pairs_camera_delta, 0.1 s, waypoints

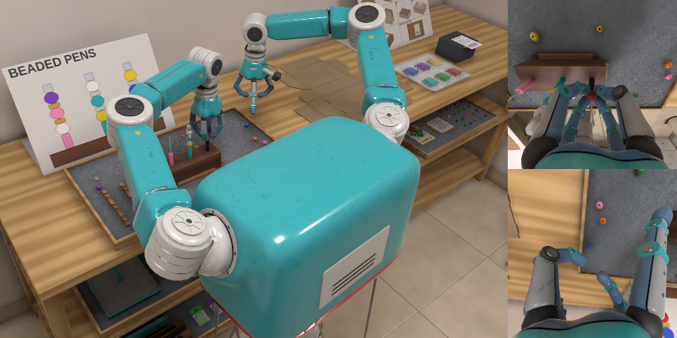R -3 -214 1465, -4 76 64, -100 -3 -3, 24, tips 0 -19 111, 92 0 112, 0 19 111, -90 0 114. L -127 -97 1344, -4 76 65, 13 -64 76, 12, tips 0 12 123, 13 0 123, 0 -13 123, -12 0 123. Base. Camera 930, 6 -76 -65

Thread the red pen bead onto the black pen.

R: position x=+0 y=+0 z=+0 grip=+1 thumb thumb_x=+0 thumb_y=+0 thumb_z=+0 index index_x=+4 index_y=+0 index_z=-4 middle middle_x=+0 middle_y=-1 middle_z=+0 ring ring_x=-4 ring_y=+0 ring_z=-3 | L: position x=+0 y=+3 z=+1 rotation rx=+0.5 ry=-0.2 rz=+0.3 grip=-12 thumb thumb_x=+0 thumb_y=-1 thumb_z=+0 index index_x=-1 index_y=+0 index_z=+0 middle middle_x=+0 middle_y=+1 middle_z=+0 ring ring_x=+1 ring_y=+0 ring_z=+0 | base forward=+0 left=+0 turn_left=+0.0
